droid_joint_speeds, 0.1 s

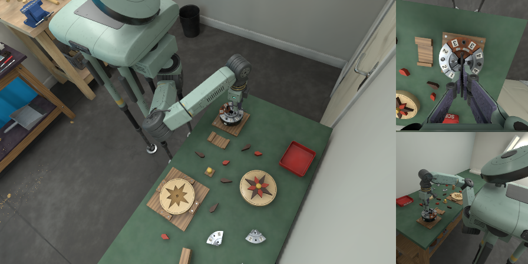R joints 63 107 -62 121 -61 104 -121, 580 9 127, 1 -1 -100, -11 99 -1, 4. Torso joints 570. Base. Camera 824 -537 996, -33 36 -87, 85 52 -11

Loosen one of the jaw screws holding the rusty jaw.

[-0.26, -0.18, 0.12, 0.11, -0.05, 0.14, -1.59, 1.00, 0.007, 0.000, 0.000, 0.00]
